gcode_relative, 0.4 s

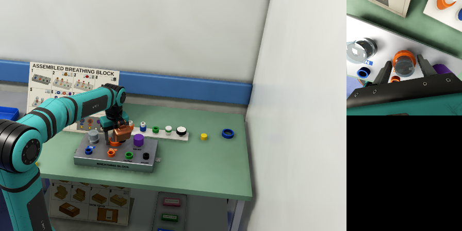R 510 -257 866, 0 0 -100, 32 -95 0, 67. Base. Camera -713 -251 1845, 80 -17 -57, -16 -98 5

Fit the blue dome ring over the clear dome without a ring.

G91 G1 X0.8 Y0.2 Z34.0
